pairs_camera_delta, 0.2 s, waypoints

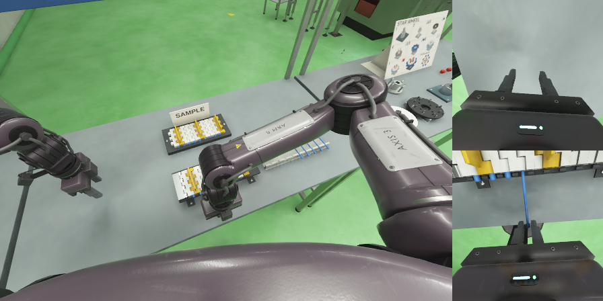R -14 206 595, -1 56 83, 93 -31 22, 14. L -423 119 586, -1 56 83, -40 -76 52, 50. Base. Camera 664, 0 -56 -83

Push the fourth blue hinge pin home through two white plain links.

R: position x=+8 y=+17 z=-11 rotation rx=-0.1 ry=+0.1 rz=-0.1 | L: position x=+0 y=+0 z=+0 rotation rx=-0.1 ry=+0.0 rz=+0.0 | base forward=+0 left=+0 turn_left=+0.0
